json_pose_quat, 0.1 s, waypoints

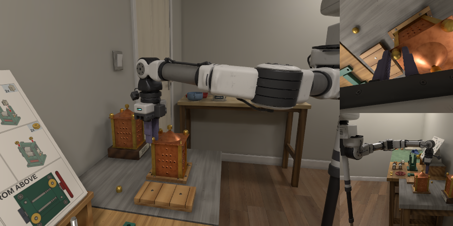R 786 136 943, 0 0 -100, -32 -95 0, 23. Base. Camera 557 794 1188, 24 -94 -23, -97 -24 -2
{"arm": {"position": [0.786, 0.136, 0.943], "rotation": [0.001, 0.987, -0.160, -0.001], "gripper": 0.023}, "base": [0.000, 0.000, 0.000]}

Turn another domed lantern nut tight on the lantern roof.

{"arm": {"position": [0.786, 0.136, 0.944], "rotation": [0.001, 0.997, 0.080, -0.001]}, "base": [-0.001, 0.000, 0.000]}
